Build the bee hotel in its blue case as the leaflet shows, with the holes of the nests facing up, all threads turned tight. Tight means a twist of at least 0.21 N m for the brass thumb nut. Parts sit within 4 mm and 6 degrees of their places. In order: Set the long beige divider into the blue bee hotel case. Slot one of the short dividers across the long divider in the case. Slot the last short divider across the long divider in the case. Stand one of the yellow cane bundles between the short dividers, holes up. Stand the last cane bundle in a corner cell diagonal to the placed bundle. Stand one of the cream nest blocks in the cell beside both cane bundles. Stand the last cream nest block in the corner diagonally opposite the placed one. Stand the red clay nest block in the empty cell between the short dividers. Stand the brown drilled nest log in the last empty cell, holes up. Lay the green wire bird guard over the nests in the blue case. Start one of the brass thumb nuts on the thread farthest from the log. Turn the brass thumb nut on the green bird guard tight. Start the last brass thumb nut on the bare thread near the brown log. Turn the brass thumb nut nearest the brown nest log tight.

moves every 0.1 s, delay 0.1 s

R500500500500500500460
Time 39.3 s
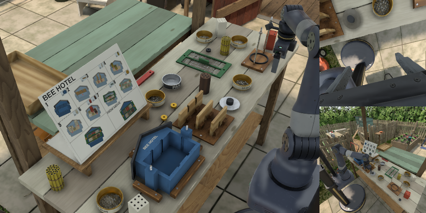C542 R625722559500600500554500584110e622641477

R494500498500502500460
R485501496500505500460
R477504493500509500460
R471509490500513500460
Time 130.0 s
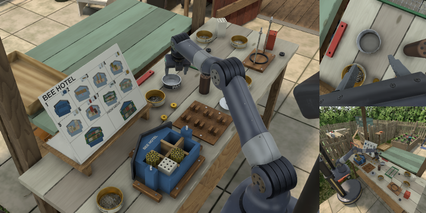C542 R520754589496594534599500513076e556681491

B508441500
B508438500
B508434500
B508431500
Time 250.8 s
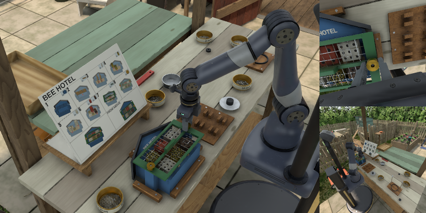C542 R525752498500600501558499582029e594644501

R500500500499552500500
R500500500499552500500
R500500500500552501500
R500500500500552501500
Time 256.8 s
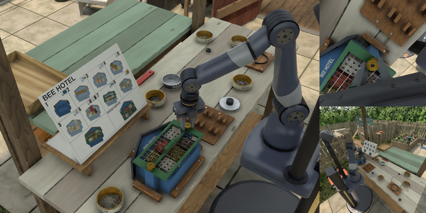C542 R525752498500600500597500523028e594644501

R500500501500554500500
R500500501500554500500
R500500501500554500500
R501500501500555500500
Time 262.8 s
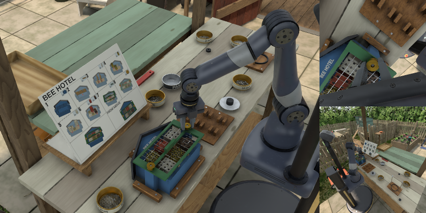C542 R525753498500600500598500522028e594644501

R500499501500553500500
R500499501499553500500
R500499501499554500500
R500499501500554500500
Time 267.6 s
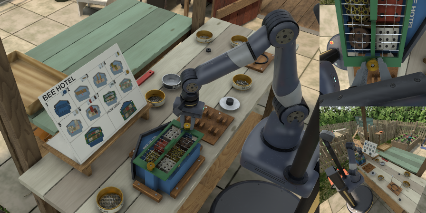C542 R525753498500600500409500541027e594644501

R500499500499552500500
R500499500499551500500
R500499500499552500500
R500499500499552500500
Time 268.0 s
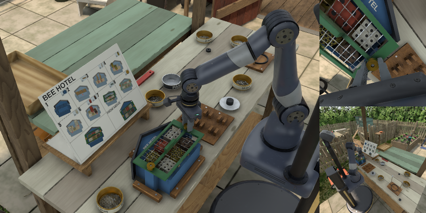C542 R525753498500600501464499593027e594644501

R500499500499552501500
R500499500499551501500
R500499500499552501500
R500499500499552501500
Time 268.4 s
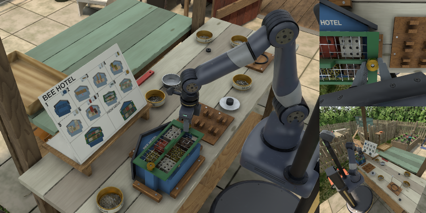C542 R525753498500600500541499591027e594644501

R500499501499551501500
R500499501499552501500
R500499501499552501500
R500499501499551501500
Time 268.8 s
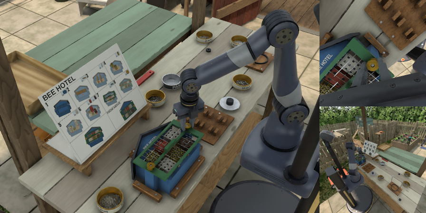C542 R525753498500600500594500535027e594644501

R500499501500552501500
R500499501500552501500
R500499501500549501500
R500499501500538500500
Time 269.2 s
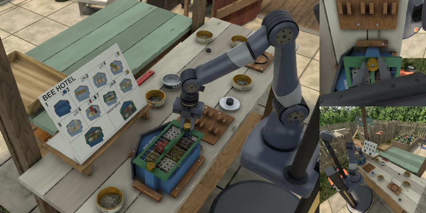C542 R525753498500600500591500458027e594644501

R500499501500526500500
R500499501500520501500
R500499501500518501500
R500499501500518500500
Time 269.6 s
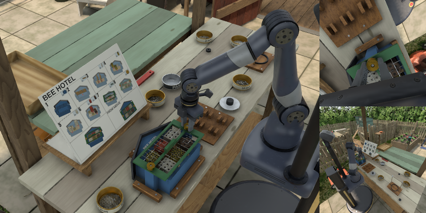C542 R525753498500600500563500422027e594644501

R501499501500519500500
R501499501500519500500
R501499501500517500500
R501499501500510500500
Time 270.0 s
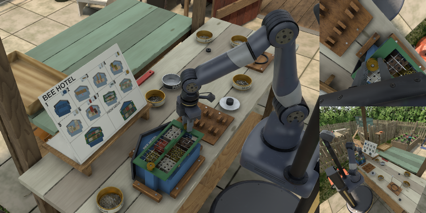C542 R525753498500600500538500407027e594644501

hold
hold
R501499500500480500510
R501499500500461500500
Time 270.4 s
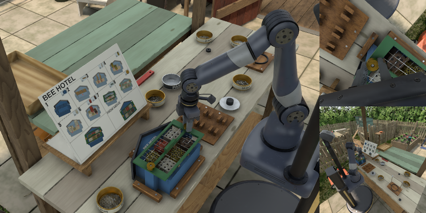C542 R525753498500600500529500404027e594644501

R501499501500454500500
R501500501500453500500
R501500500500454500500
R501500500500453500500
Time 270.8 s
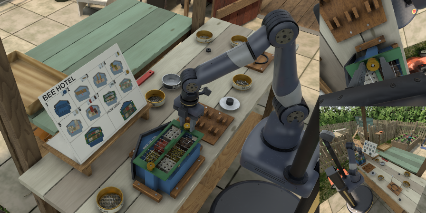C542 R525753498500600500581500441037e594644501

R501499501500453500500
R501499501500453500500
R501499501500453500500
R501500500500459500483
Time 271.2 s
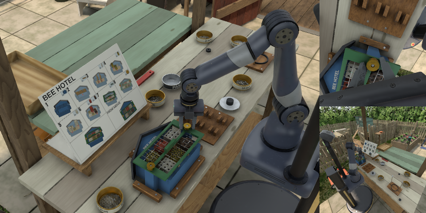C542 R525753498500600500600500510037e594644501

R500500500500485500500
R501500500500512500500
R500499501499523500500
R500499501499523500500
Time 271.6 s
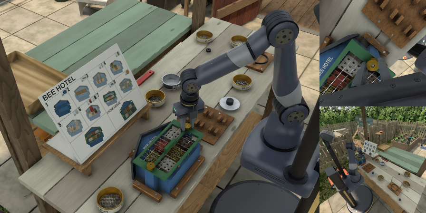C542 R525753498500600500594500534027e594644501

R500499501500521500500
R500499501500521500504
R500499501500521500500
R500499501500521500500
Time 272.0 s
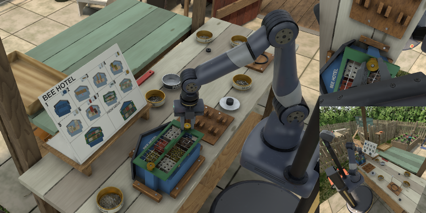C542 R525753498500600500600500501027e594644501

R500499501500521500500
R501500501500493500500
hold
hold
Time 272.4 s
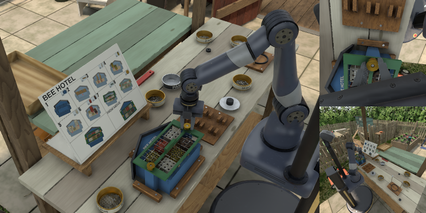C542 R525753498500600500599499486027e594644501

hold
hold
R501500501500507500500
R501500501500514500500
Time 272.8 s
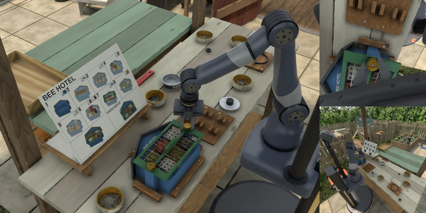C542 R525753498501600500600499490027e594644501

R501500501500511500500
R501500501500505500500
hold
hold
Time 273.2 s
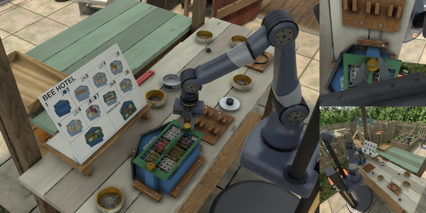C542 R525753498500600500598499480027e594644501

R501499500500502500514
hold
hold
R500500501
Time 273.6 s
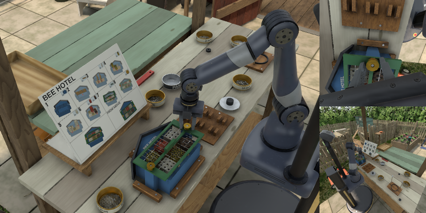C542 R525753498501600500598499478040e594644501

hold
hold
R501494500
R501484500
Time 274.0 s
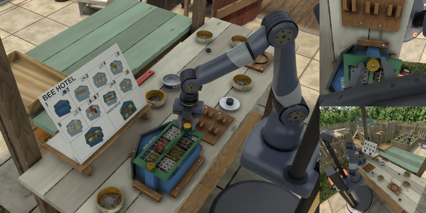C542 R525753498501600500597499478041e594644501

R502472501
R503462501
R509457500500500500539
R518459500
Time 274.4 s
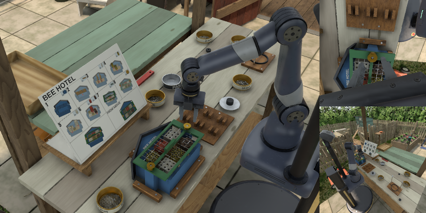C542 R526740498500600500597500478041e600642502

R524466500
R527477500
R525487500
R520494500
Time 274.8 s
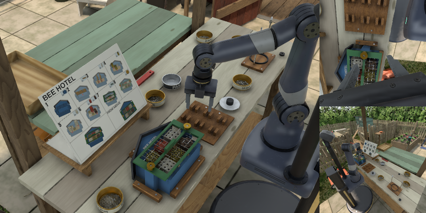C542 R536727498500600500597500478076e614640502

R512498500
hold
hold
hold
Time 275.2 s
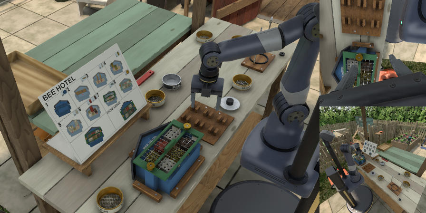C542 R540726497500600500597500478080e620639503

R501499501
hold
hold
hold
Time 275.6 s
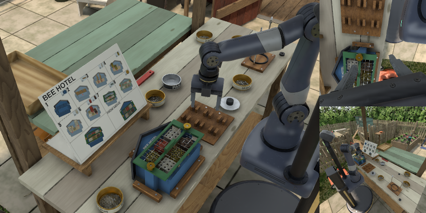C542 R540726497500600500597499478080e620639503

hold
hold
hold
hold
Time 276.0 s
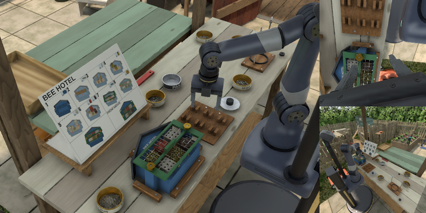C542 R540726497501600500597499478080e620639503

done
